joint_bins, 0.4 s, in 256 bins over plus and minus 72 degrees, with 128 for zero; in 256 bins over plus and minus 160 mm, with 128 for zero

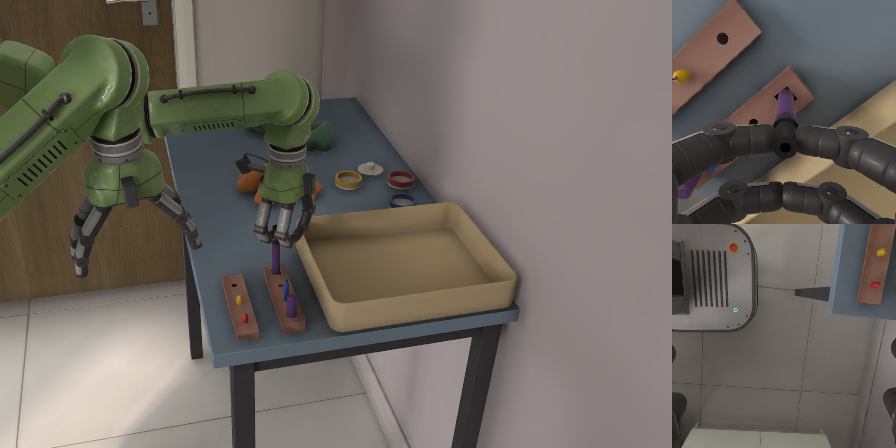R joints -19 -63 81 105 118 157 132, 300 -98 234, 7 12 -99, 100 4 7, 126, tips 18 -74 147, 18 74 147, -18 74 147, -18 -74 147. L joints -16 11 45 41 41 -120 -79, 558 57 97, 0 0 -100, 73 69 0, 6, tips 18 11 130, 18 -11 130, -18 -6 129, -18 6 129. Torso joints 811. Base. Camera 222 -947 789, 33 78 -53, 93 -36 5

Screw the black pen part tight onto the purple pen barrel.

128 128 128 128 128 128 128 255 128 128 128 128 128 128 128 128 128 128 128 128 126 124 124 141 132 121 47 0 128 129 129 128 127 129 128 127 129 128 129 129 128 128 128 128
